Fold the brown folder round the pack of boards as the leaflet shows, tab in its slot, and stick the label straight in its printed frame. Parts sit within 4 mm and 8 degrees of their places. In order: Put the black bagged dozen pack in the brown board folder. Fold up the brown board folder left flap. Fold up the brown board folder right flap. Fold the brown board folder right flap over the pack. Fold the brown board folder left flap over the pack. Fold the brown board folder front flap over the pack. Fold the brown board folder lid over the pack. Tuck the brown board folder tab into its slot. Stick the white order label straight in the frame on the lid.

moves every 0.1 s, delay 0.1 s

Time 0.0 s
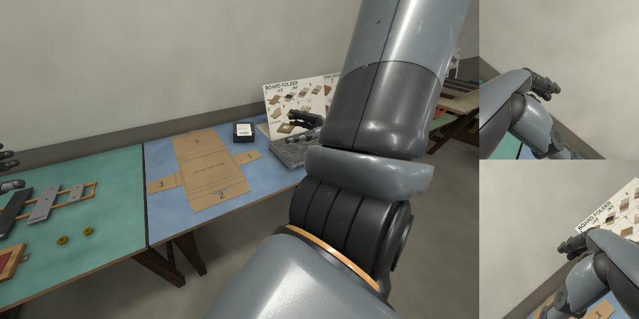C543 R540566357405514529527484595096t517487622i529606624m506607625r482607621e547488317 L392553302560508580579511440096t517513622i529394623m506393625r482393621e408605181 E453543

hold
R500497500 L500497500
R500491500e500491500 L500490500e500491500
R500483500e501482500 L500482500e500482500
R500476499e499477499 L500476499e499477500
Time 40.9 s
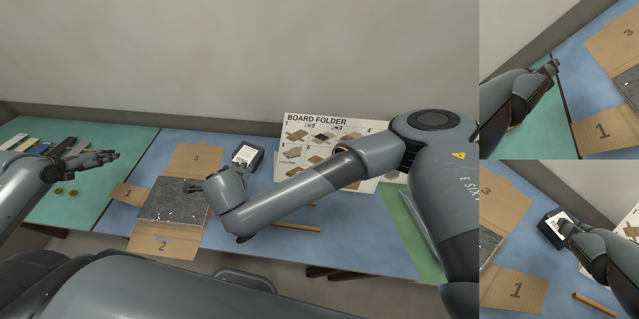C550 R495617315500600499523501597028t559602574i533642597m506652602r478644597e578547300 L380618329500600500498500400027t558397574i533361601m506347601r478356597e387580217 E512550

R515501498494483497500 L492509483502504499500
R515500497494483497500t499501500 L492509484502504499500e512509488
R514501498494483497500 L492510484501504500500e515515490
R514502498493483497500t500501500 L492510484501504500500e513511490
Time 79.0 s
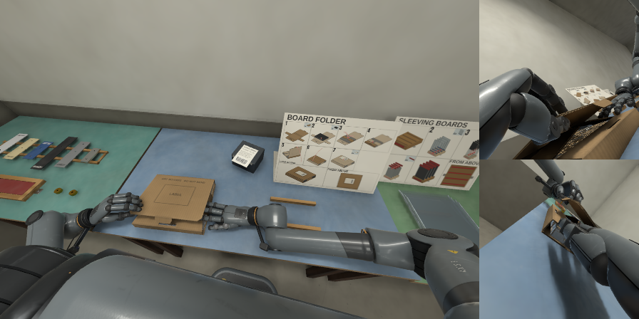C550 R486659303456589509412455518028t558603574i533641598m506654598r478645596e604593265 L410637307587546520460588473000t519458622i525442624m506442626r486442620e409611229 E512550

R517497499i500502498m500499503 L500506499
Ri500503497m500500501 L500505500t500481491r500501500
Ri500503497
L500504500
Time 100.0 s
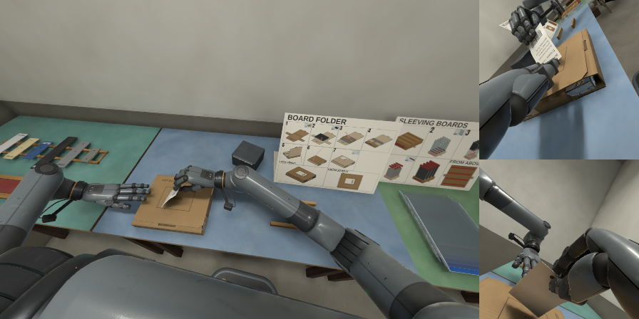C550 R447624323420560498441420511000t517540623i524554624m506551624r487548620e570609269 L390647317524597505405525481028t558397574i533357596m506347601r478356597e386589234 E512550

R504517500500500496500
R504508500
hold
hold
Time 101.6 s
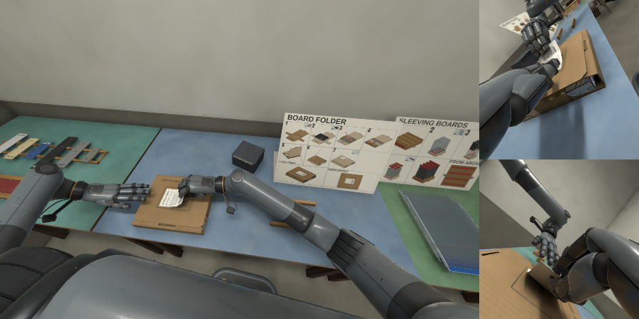C550 R448636323426567505433426496000t517540623i524554624m506551624r487548620e569610269 L390647317524597505405525481028t558397574i533357596m506347601r478356597e386589234 E512550

R501506500500500497500
R501504500
hold
hold
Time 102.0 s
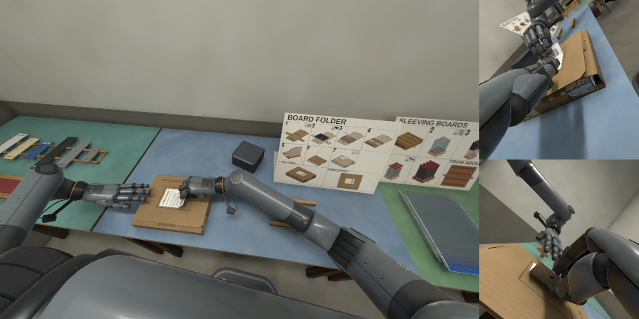C550 R449638323429570505430429496000t517540623i524553624m506551624r487549621e569609270 L390647317524597505405525481028t558397574i533357596m506347601r478356597e386589234 E512550

hold
L519503498
L538506496
L539508496
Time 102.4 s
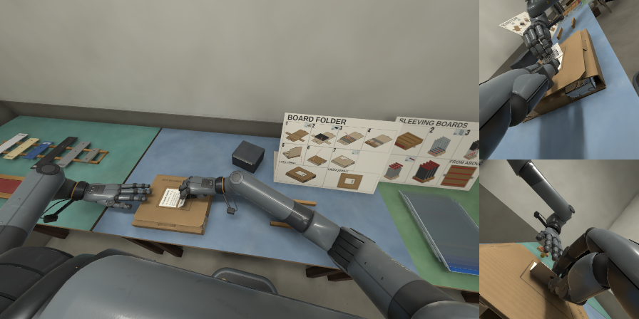C550 R449638323429570505430429496000t518540623i524553624m506551624r487549621e569609270 L394648317524597504405525481028t558397574i533357596m506347601r478356597e387590233 E512550

L530510497
L517514499
L506518499500500500500e502503501
L501519500
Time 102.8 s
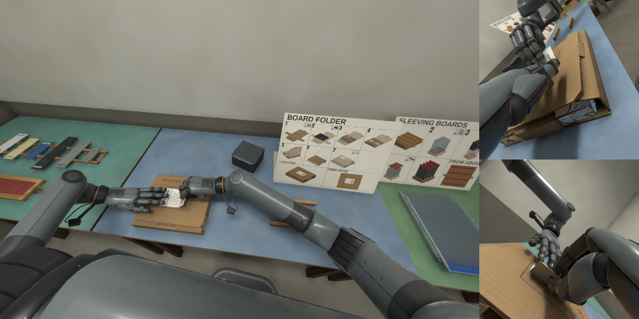C550 R449638323429570505430429496000t518540623i524553624m506551624r487549621e569609270 L406653315524597504405524481028t558397574i533357596m506347601r478356597e390593229 E512550

R500500500 L500519500
Rt501508498m500496498 L501516500r500501501
Lm500504505
Lm500505506r500504505
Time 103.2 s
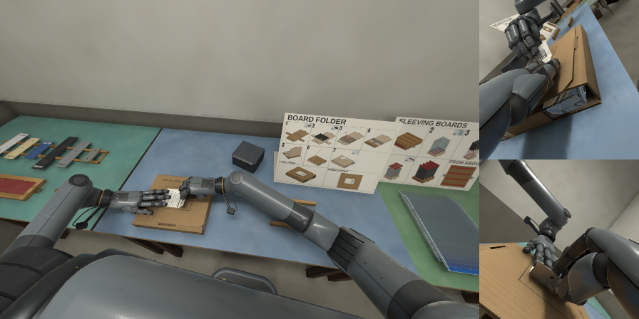C550 R449638323429570505430429496000t517539623i524553624m506551624r487549621e569609271 L407658316528596506406528482033t558397574i534353591m506342595r478352592e391595231 E512550

Lt499499500m500506507
Rt500506498i500497499m500497498 Li499505507m500506508r501505506
R501500501t500502500i500499500m500499500 L500508500i499506507m500507509r501506507
Rt500499500i500501500m500501500r500501500 Li499506508m500508509r501506508
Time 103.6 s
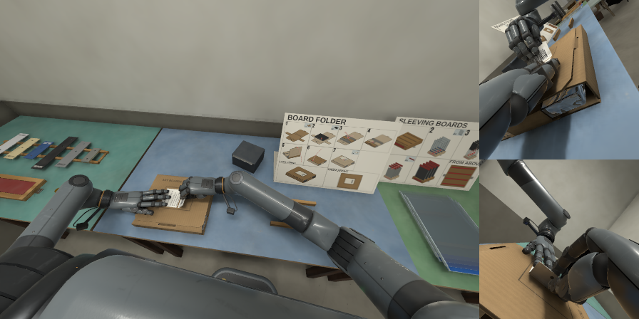C550 R449638323429570505430429496000t517539623i524553624m506551624r487549621e569609271 L407658316529596507406529482033t558397574i534353591m506342595r478352592e391595231 E512550

R501501502t500499500i500501500m500501500r500502500 L500509500t501500500i499507508m500509511r501507508
R501501501t500501500i500499500m500499500r500499500 L500510499i499508509r501508509
R506500501t500500499i500501500m500501500r500501500 Lt501501500i499508509m500509511r501507508
R513500501t500499500i500502500m500502500r500502500e512498499 Lt499500500i499509510m500511512r501508509
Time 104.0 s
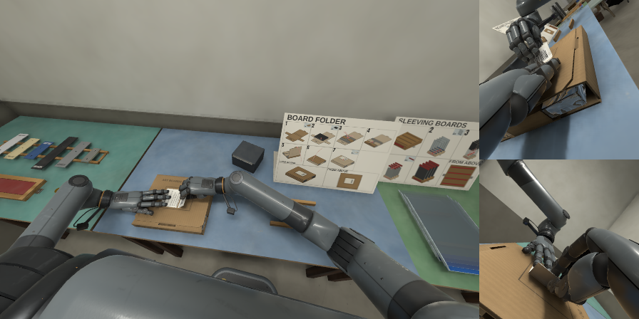C550 R449638323429570505430429496000t517538624i524554624m506552625r487550621e568609271 L407658316529595507406530482032t559397574i534354592m506343596r478353594e391596231 E512550

R517499501t500495499i501507500m500510500r499510500 Li499509510m500512513r501509510
R519497500t500499499i500502500m500505500r499507500 Li499510511m500513514
R521496500t500495499i500505501m500507500r499508500 Lr501510511
R521497501t500495499r500505500 Li499511512m500514515r501511511
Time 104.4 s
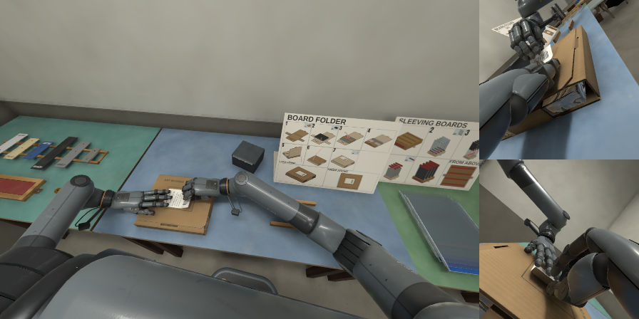C550 R453639322428570505430429496009t517533624i525558624m506558625r487557621e573609269 L409658316530595507406530483032t558397574i534354592m506343597r478353594e391596231 E512550

R515497502 Lr501511511
Rt499496499 Li498512513m500515516r501511512
Ri500501500r500501500 L493511499i498512513m500516516
R506499503t499498499 Li498513513m500516517r501512512
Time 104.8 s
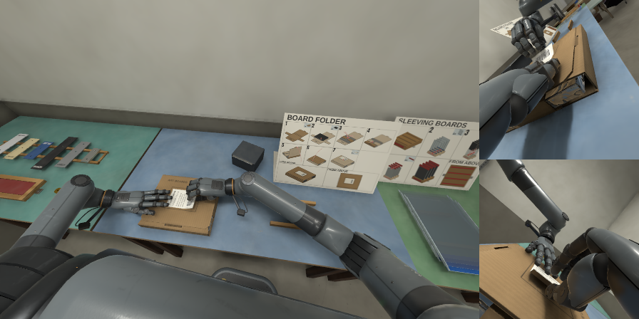C550 R457638322428569505430428496015t518530623i525561625m506562625r486562621e575610267 L409658316529595507406530483031t558397574i534355593m506344597r478354595e391595231 E512550

R502500501t500502501 L493511499i498514514m500517517
R507495500t500503501 L493509499m500517516
R515490498t500500501i500503500m500503500r500503500 L494506498
R519487493499503501500t500499500 L500506498m500516515
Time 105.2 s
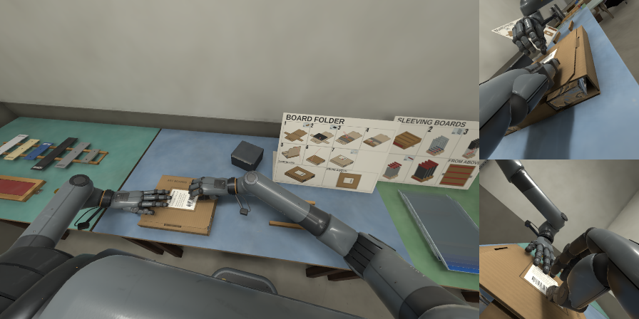C550 R460637322429570505430429496016t517529624i525562625m506562625r486562621e578609267 L408657316530595507406530483029t558397574i533357596m506346601r478357598e390595231 E512550

R520486488499506502500 L509507497
R520487486499508502500t500497500i500504500m500504500r500504500e531494482 L516509496
R521487486498508502500t500498500i500502500m500502500r500502500e532491482 L522510496i499508507r500504504
R523487487498508502500t500495500i501505500m500505500r500505500e529491479 L525510497i499506506
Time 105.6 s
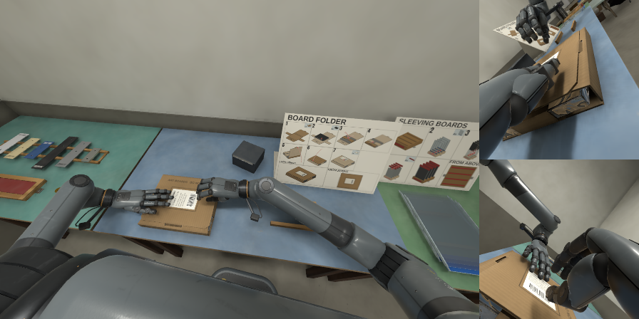C550 R470630317428568511431427502021t517528624i525566625m506566625r486566621e592607260 L412656316530595507407531481024t558397574i533362602m506351606r479362603e392595229 E512550

R524487486499509502500t500498500i500502500m500502500r500502500 L526511497497502508500i499505505m500510509r500502502
R523487486499509502500t500493500i501506500m500506500r499506500 L525511497r500503503
R521488486499508502500t500498500i500502500m500502500r500501500 L523510496m500509508r500502502
R521487486499508502500t500494500i501506500m500506500r499506500 L523510496i499505504m500508508r500502502
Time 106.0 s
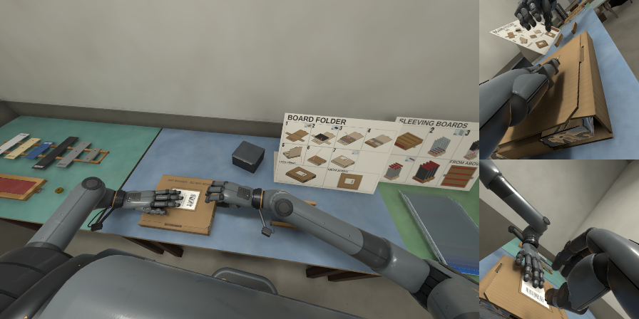C550 R481624311428567519435425512030t517524624i526570625m506570625r485570621e604602251 L422656315530595507407531481024t558397574i533362602m506351606r479361603e393596227 E512550

R521486486498508502500t500498500i500501500m500501500r500502500 L523510496i499504503m500508507r500501501
R520487485498508502500t500493500i501506500m500506500r499507500 L523509496i500503503m500508507r500500501
R518488486499507502500t500494500i501506500m500506500r499506500 L521509496i500502502r500499499
R511493492500504501500 L513509497i500501501m500506506r500498498
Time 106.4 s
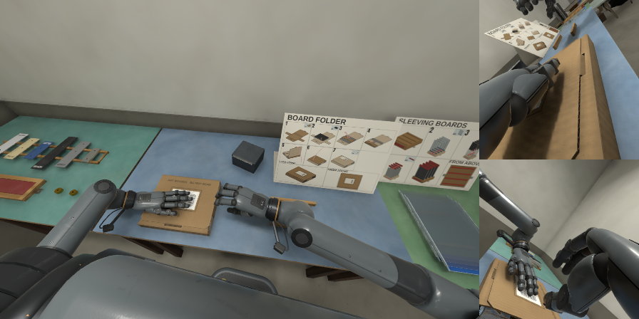C550 R490618304429565526439424522040t517519624i526575625m506575625r485576621e612598236 L431656314530595507407531481025t558397574i533361601m506350605r479359601e395597224 E512550

R504498499 Li500500501m500505505r500499498
Li500499500r500498497
L502508499i500501501m500505505r500499497
Li500501500r500499497
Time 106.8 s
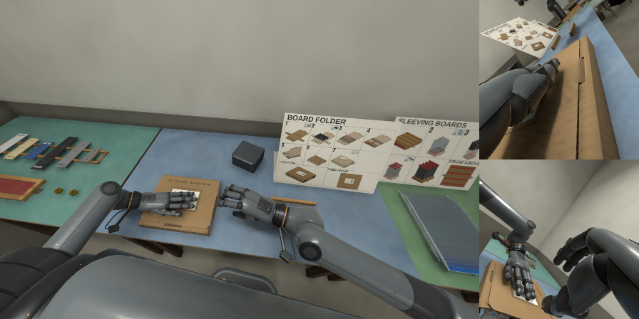C550 R493616302429564529440423524050t516514624i527580625m506580625r484580621e613598230 L434657314529595507406530481027t558397574i533358598m506348603r478358600e396597224 E512550

Lr500499497
Lr500499497
Lm500506506r500500497
Lr500500497
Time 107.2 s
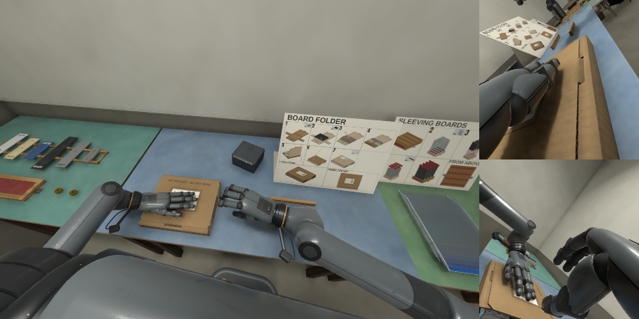C550 R493616302429564529440423524050t516514624i527580625m506580625r484580621e613598230 L435657314528596507406529481028t558397574i533358597m506347602r478357599e395597224 E512550

R501501501 Lr500500497
Li500502503r500498496
Lm500507508r500499500
R500500501 L501498499i500502503r500499500
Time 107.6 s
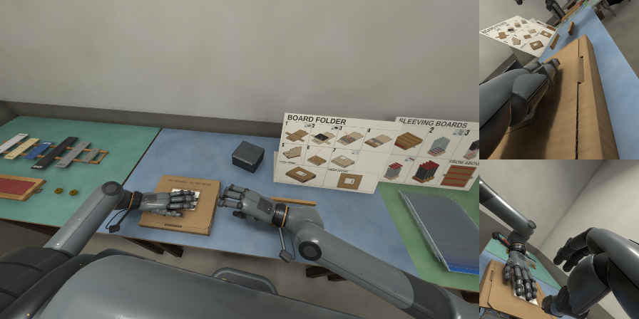C550 R493616302429564529440423524050t516514624i527580625m506580625r484580621e613598230 L435657313528596506406529481029t558397574i533357596m506346600r478356594e395597224 E512550

L500486499r500500501
L494478499i500501501r500501503
L483475499i500499499m500501501r500502503
L470477499i500499498m500496495r500501502
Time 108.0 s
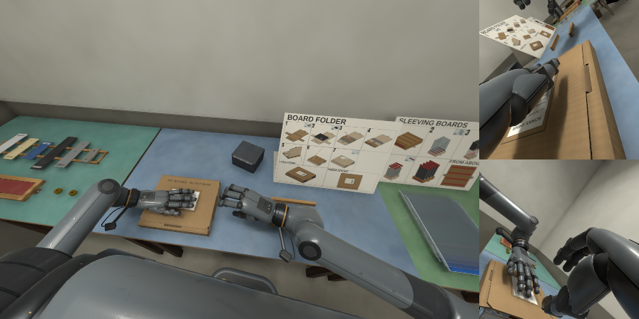C550 R493616302429564529440423524050t516514624i527580625m506580625r484580621e613598230 L433651313525597505405525482025t558397574i533359599m506353608r478354595e393595223 E512550

L460481500i500499498m500495494
L456483501m500496495
L455483500
L454483500e490489506
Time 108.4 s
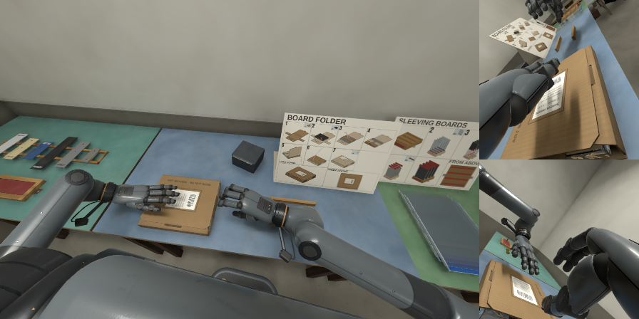C550 R493616302429564529440423524050t516514624i527580625m506580625r484580621e613598230 L418642313524597505405524482028t558397574i533358596m506348602r478355597e390590223 E512550

L455484500e490489508
L454483500e491490510
L454483500e491490512
L465487500
